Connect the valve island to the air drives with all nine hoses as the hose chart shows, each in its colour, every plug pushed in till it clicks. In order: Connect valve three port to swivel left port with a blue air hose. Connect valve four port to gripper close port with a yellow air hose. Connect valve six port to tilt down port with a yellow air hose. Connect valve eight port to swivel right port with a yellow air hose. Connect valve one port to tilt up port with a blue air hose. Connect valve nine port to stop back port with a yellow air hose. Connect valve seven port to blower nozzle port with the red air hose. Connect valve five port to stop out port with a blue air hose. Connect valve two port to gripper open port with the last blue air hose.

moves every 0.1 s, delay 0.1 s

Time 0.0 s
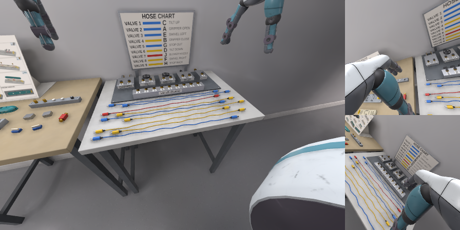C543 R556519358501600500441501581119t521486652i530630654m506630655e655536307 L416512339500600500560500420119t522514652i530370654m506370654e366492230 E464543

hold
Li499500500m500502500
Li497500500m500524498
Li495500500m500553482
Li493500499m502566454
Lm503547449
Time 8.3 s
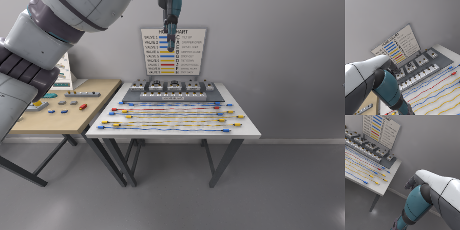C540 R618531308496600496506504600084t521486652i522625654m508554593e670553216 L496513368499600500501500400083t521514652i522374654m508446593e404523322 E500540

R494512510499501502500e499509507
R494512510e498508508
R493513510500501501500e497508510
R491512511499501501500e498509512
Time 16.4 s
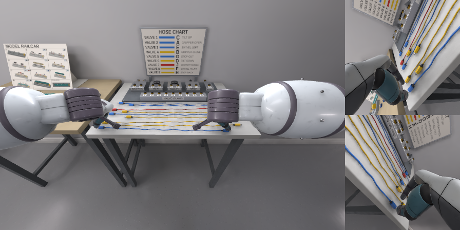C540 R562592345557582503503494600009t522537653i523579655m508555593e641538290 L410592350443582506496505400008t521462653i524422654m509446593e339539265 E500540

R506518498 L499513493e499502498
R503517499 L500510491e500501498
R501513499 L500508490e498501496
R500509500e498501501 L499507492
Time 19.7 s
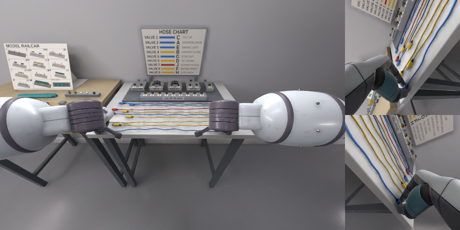C540 R566599344558581503504493600000t522541653i525568655m509554582e643541288 L412597344443582505498505400000t521457653i524430655m509446583e339540264 E500540

R529505495499496500500m500501498 L531503495500498501500
R523505496e519497474 L524503496
R515505497t501505499i501496499m500501501 L514503498t502495499i501505499m500500499
R507505499499500500500t500502500i500499500m500500501 L506503500t500498500i500502500
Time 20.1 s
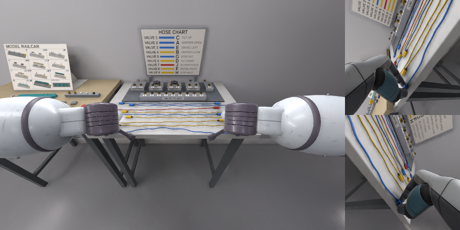C539 R575599342558582505500493600000t521541653i525568655m509555580e651540277 L422598342442581505500506400000t521457653i524430655m509446583e345542275 E500540

Rt500499500i500501500m500499500 Lt500501500i500499500m500500501
R502505500 Lm500500501
Rt500499500i500501500 Lt500501500
Rt500499500i500502500 Lt500501500i500499500
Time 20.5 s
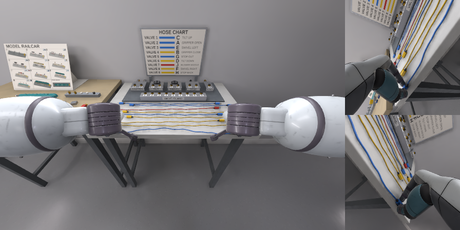C540 R576599342558582505500493600003t521539654i524569655m509554580e652540275 L423598342442581505500506400001t521459654i524429656m509446584e346542277 E500540

Rt500497500i499504500 Lt501503500i500497500
Rt501494500i499510500m500500503 Lt501507499i499491499m500500502
Rt501495500i499512500m500497505 Li499489499m500500506
Rt500499500i498513501m500500508 Lt500503500i499490499m500500506
Rt500502500i498511501m500500505 Lt500499500i499493500m500500506
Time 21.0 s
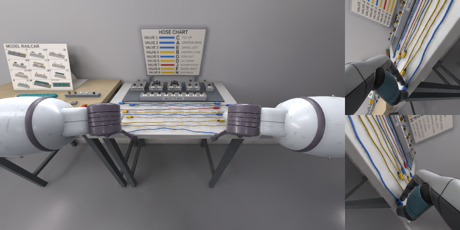C540 R577599342558582505500494600009t521534654i524574653m509553583e652540275 L423598342442581505500506400009t521464653i524423654m509446586e346542277 E500540

Rt500503499i499508501m500501503 L500501501m500500503
Rt500503500i499506501m500500503 Li500498501m500500502
Ri499504501 Li500500501m500500501
Rm500500503
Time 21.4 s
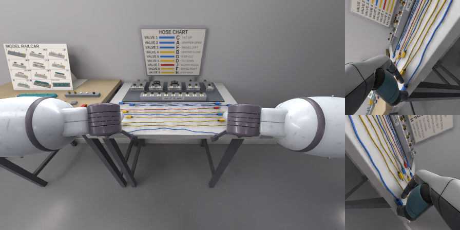C540 R577599342558582505500494600011t521537653i523582654m509553590e652540275 L423598342442581505500506400011t521463653i523417654m509446592e346542277 E500540

Ri500501501m500501502 Li500502500
Rm500501502 Li500503500
R500503501500500500500i500500501 Li500503500
R500503499503500498500i500499501 L500501499503499502500i500503500
R499503497506501495500 L501502498507499505500i500504500
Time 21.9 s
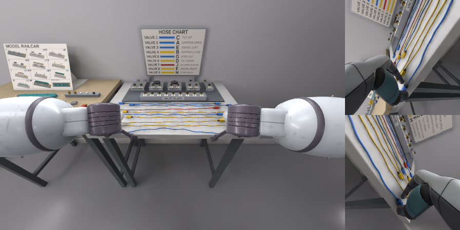C540 R577599342559581507500491600010t521537654i523582655m509554592e652540275 L423598342441581506501508400010t521463653i523420655m509446592e347543277 E500540

R498503497509502493500i500499501 L501502497510498507500i500502500e508503511
R498503497511502492500i500498500 L502502496511498508500
R498502497510501493500i500497499 L501501497509499507500
R498502497507501495500 L501501497507499505500
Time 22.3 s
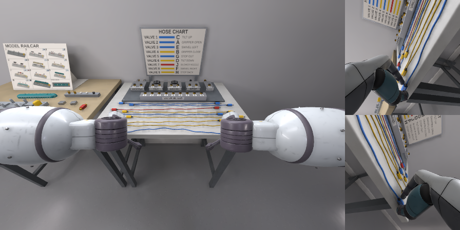C540 R576600341566574516501478598010t521537654i523581656m509554593e650543278 L424598340434574515501521402009t521463653i523421655m509446592e349544280 E500540

R498501498505501496500i500499499e493496511 L503502498505499504500e508494511
R498502498504501496500e490485514 L504504498504500503500e513472518
R499501499505501496500e488477516 L501502499505499504500e516454523
R498503498504501497500e483466521 L499501499504499504500e521451522
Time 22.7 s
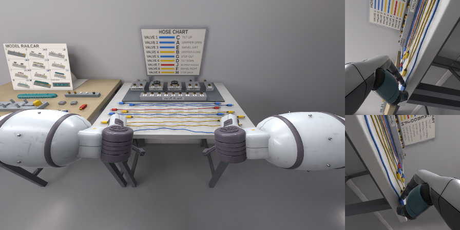C540 R576600340571567521501469595009t521537654i523579655m509554593e645539285 L424599340429568521500530405009t521463653i523422655m509446592e355534288 E500540

R498502498504501497500e475451526 L499501499504499503500e523452522
R498501499504501497500 L500502498503499502500
R499501499503501497500t500501499 L500501498503498502500t500501500i500501500e531457521
R501502498502501498500t500503499i500497500e466446523 L500501498502499502500t500497500i500503500e533455520
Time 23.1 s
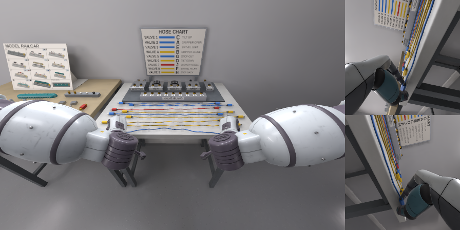C540 R575601339574563525500463593009t522538653i523579655m509554593e637523294 L424599339427564524500536407009t521463653i523422655m509446592e365517296 E500540

R503499498t500506499i500496499m500500499e472454516 L500497499502499502500t500498500i500504499e520474511
Rt501512497i502489497m500500497e489484505 L499500498t501490498i502511497m500500498
R499500498t502518494i503483494m500499496 Lt500500501i500501500m500500501
Rt501512496i502489496m500500496 Lt499500500i500499500m500500501
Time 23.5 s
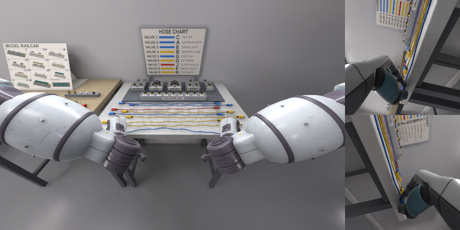C540 R576601339574562525500462593000t522545652i524573653m509554590e630512298 L424599339425562525500538407002t522459653i524428654m509446592e370510299 E500540

Rt501508498i501491498m500500496 Lt500496499i500503499m500500499
Rt502515496i502485495m500500496 Lt501487496i502512496m500501496
Rt503517494i503483494m500500496 Lt502480493i503519493
Rt503519493i503481493m500500496 Lt502480493i503519493m500500496
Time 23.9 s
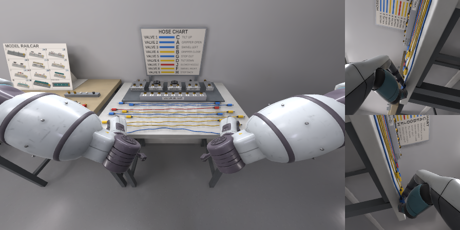C540 R576601339574562525500462593000t521546652i524573654m509554585e629512298 L424599339425562525500538407000t521457652i524429653m509447589e370510299 E500540

Rm500500496 Lt503480493m500500496
Rm500500496 Lm500500496
Rm500501497 Lt505481494m500500496
Lm500500496
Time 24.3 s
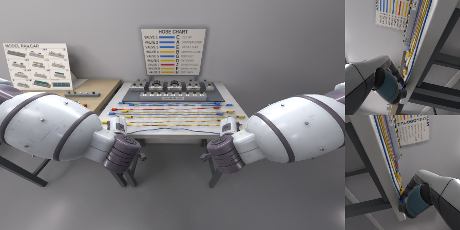C540 R575601339574562525500462593000t520546652i524573654m509554580e629512298 L424599339425562525500538407000t520457652i524430654m509446585e370510299 E500540

R499497500 L500497500499500499500
R498493501498500502500 L502493501497501498500m500500497
R496487504496499504500 L504486503496502496500
R493480506494498507500 L506480506494502493500m500499498
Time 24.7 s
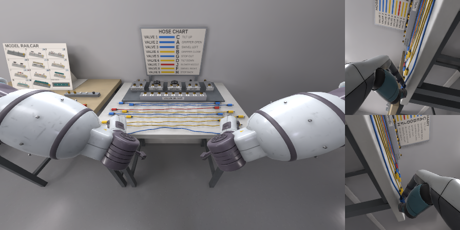C540 R575599339573564524501464593000t520546652i524573654m509555579e630511297 L424597339427564524500535406000t520457652i524430654m509446581e369509297 E500540

R488475512493497510500t505518494m500501499e522496477 L509475511493503490500e475496474
R484473521494496513500e521499477 L512473517493505488500m500498498e473500472
R481473530495495515500e515494481 L513475522493506485500e474503471
R477473537496495517500e511495486 L514475527494506483500e476509474
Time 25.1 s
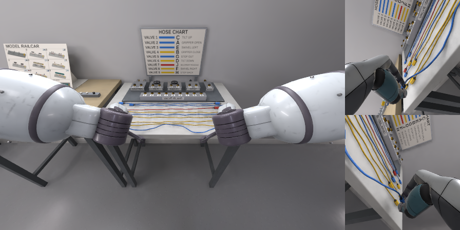C540 R567588348559578520501474597000t521546652i524573654m509556579e639507287 L430586346441579519499524403000t520457652i524430654m509444579e357507285 E500540

R474474540496494518500e509507491 L514475530495506482500
R475474542496494518500e508509494 L514476531496506482500
R477475542496494518500e503502497 L515476531496506482500
R476475541497494519500e499499500 L515476530495507482500
